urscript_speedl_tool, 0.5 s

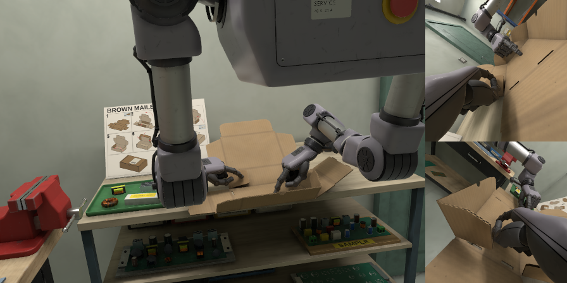R 228 413 916, -7 100 -1, -99 -7 -13, 0, tips 32 78 94, 27 112 121, 5 40 64, -11 37 59, -27 36 54. L 7 405 968, 35 84 42, -85 47 -24, 0, tips 33 -78 95, 27 -111 121, 5 -40 64, -11 -37 59, -27 -36 54. Base. Camera 1268, -2 25 97, 100 8 0

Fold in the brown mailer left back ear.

speedl(in_tool([0.000, 0.000, 0.000, 0.00, 0.00, 0.00]), a=5) # right
rq_move(255) # right
set_thumb([0.000, 0.000, 0.000]) # right
set_index([0.000, -0.004, 0.001]) # right
set_middle([0.000, 0.000, 0.000]) # right
set_ring([0.000, 0.000, 0.000]) # right
set_little([0.000, 0.000, 0.000]) # right
speedl(in_tool([0.024, 0.054, -0.102, -0.24, 0.40, -0.39]), a=5) # left
rq_move(255) # left
set_thumb([0.000, 0.000, 0.000]) # left
set_index([0.000, 0.002, 0.000]) # left
set_middle([0.000, 0.000, 0.000]) # left
set_ring([0.000, 0.000, 0.000]) # left
set_little([0.000, 0.000, 0.000]) # left
set_base([0.000, 0.000, 0.000])
